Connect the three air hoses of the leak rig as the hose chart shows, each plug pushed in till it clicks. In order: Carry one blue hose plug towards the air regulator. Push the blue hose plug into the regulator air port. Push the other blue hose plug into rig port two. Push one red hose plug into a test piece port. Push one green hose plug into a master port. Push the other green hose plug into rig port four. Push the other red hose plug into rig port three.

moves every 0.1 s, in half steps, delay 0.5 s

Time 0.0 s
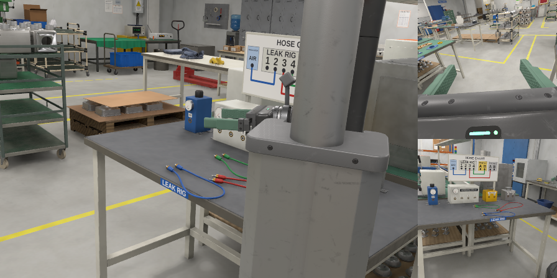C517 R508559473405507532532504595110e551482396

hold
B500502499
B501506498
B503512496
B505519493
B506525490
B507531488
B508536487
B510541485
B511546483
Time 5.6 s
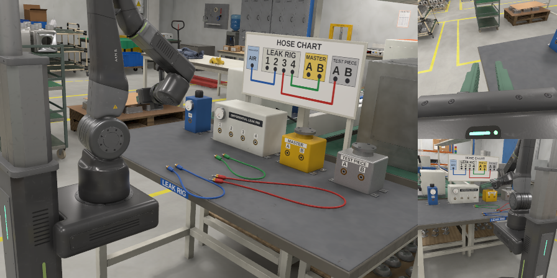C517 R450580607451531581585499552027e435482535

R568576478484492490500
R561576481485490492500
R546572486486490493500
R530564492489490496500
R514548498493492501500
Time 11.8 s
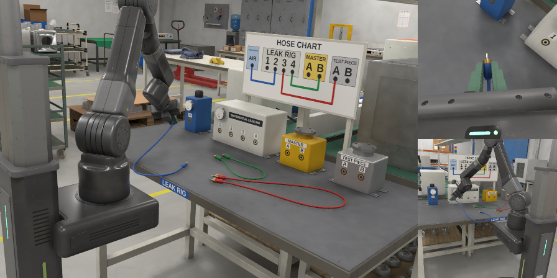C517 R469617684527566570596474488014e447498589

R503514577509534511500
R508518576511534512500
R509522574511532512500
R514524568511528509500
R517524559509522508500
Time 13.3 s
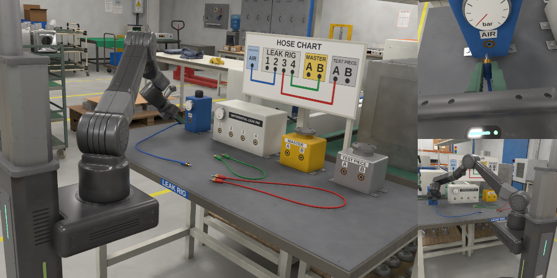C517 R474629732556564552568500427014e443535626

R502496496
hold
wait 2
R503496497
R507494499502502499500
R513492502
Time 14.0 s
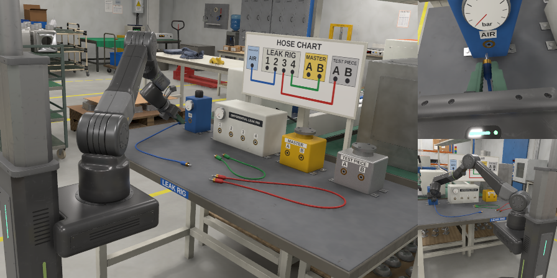C517 R474629732556564552568500427014e443535626

R514494504
R518494508
R520496514
R524498519
R527498522
R528498523
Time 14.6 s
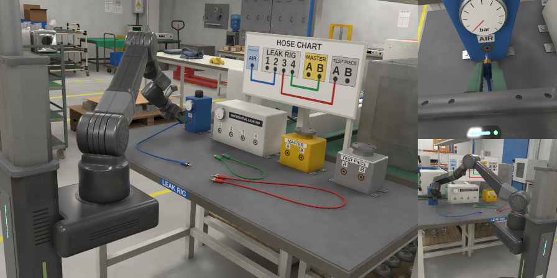C517 R476628733557564552568500426014e444535626

R530498525
R524498521
R523498520
hold
R521498518
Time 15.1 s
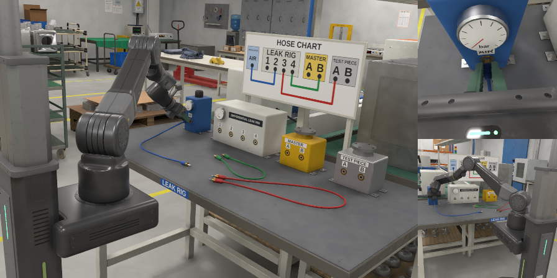C517 R481628736557565551567499426014e447538627

R512498511
R504498502
R500498497
R498498494
hold
hold
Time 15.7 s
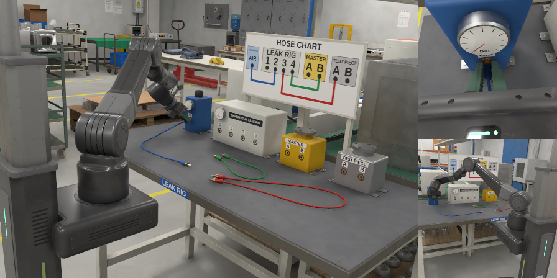C517 R481628737556566550567499426014e448540628

R500498494502502499514
hold
R498498494500500500500
hold
R499494496
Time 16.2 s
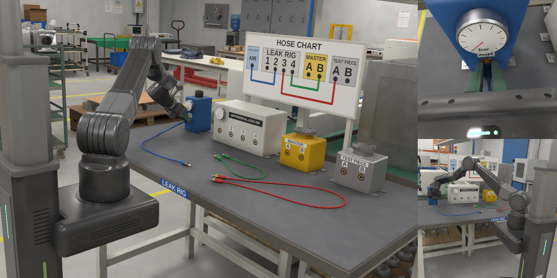C517 R481628737557564552568500426014e447538627

R491488487500502500500
R483478472500504503500
R476470449498510507500
R477470425496518511500
R480474398496532514500
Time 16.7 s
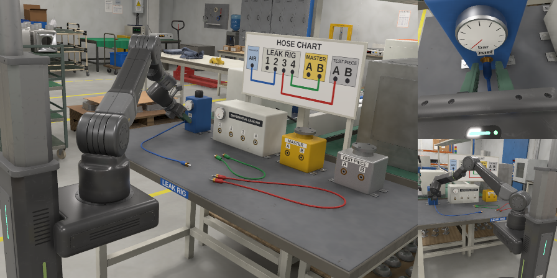C517 R481628736557564552568500426028e447538627

R484478378496542517500
R485484367499550517500
R488488365499556514500
R492492363496560511500
R496496362497560508500
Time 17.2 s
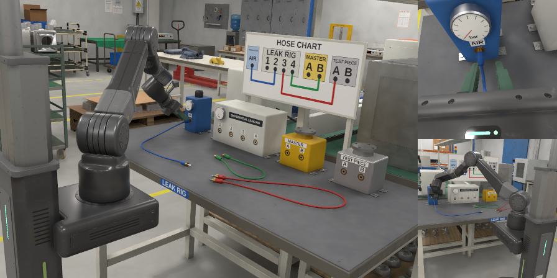C517 R476623726557567547562502422028e444529621

R498500361498562504500
R499502362497562500500
R501504364495562494500
R502508365492560491500
R502512368489558488500
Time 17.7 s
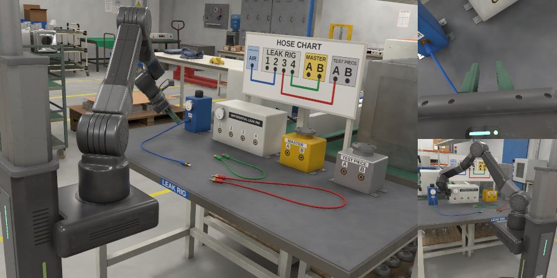C517 R473619693563575518520507402028e440514610

R504516374488556486500
R507522393487548485500
R507526414485536486500
R508526442488524492500
R508524467490514498500
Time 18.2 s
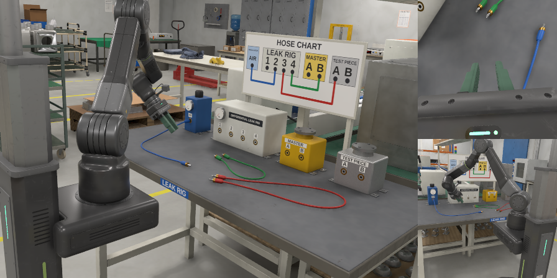C517 R472620657564574481467505406028e440508604

R505514485
hold
hold
R509502489
R518508479
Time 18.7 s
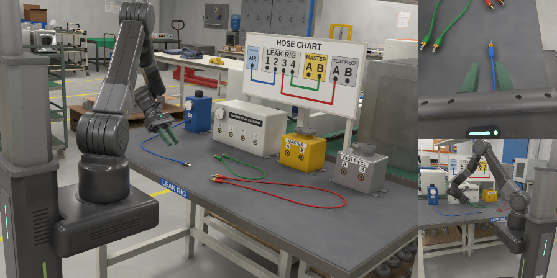C517 R474626632559563450435501424028e444512607

R529516469500500497500
R535522464
R533526465
R527528471
R520528480
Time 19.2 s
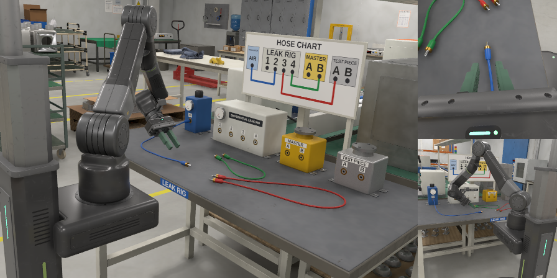C517 R475628630558562447433500426028e445514609

R514526485
R509520489
R506514492
R503508495
hold
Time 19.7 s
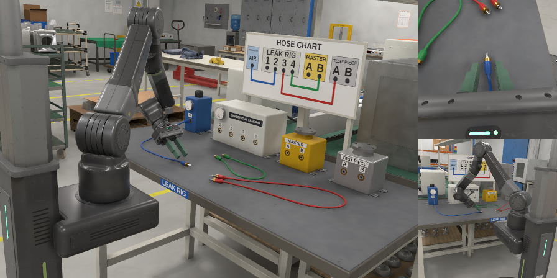C517 R483635622559561447433501426028e450515609

hold
hold
R500498497500500500473
hold
hold
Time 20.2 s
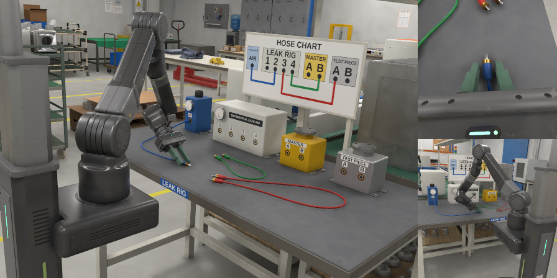C517 R486640620559561447433500426028e453518612

hold
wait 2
R499492498503500500500
R501476502506498500500
R506456510510490499500
R514442522514478501500
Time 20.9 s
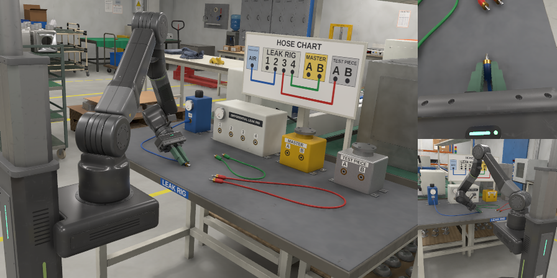C517 R486640620559561447433500426012e453518612

R520440538514464504500
R529448552511454506500
R533460562508446506500
R535470565504442505500
R534478566500440500500
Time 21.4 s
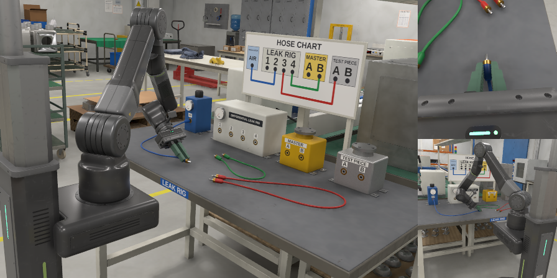C517 R487635621560563451435503424013e452514608

R535484568497440500500
R536490569495440497500
R536494569493442495500
R538498571492442494500
R540502574489442491500
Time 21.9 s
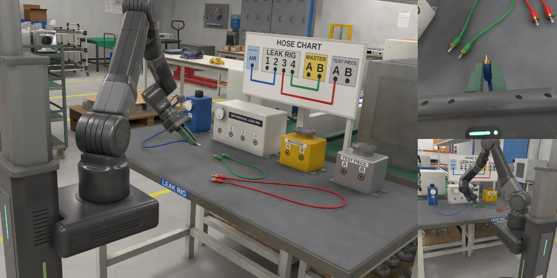C517 R494623636570569486472508404013e449502594

R545508575489444488500
R547514578491446487500
R549520574492454488500
R545524564494466490500
R539524548496478493500
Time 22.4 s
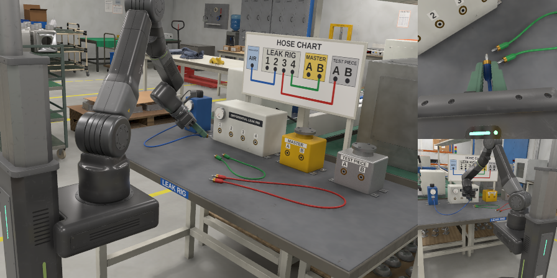C517 R504621655570568521526502404013e452501592

R529520530
R516514515
hold
hold
R500498497
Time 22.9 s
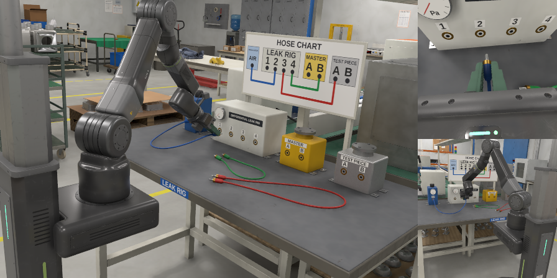C517 R516625675563564545564489424013e461509599

hold
R504498502502500499500
R508498506503498497500
R515498511503498497500
R520496514503500497500
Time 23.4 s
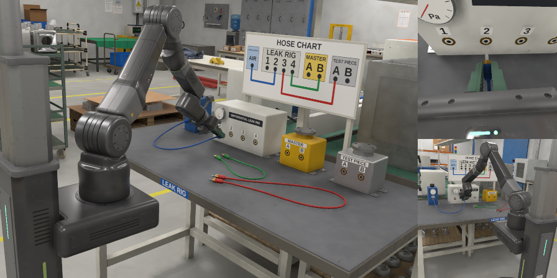C517 R520628679562563547567488427013e464513602

R523496517503500497500
R521496518
R521498518
R526498520
R530496525
R530496525
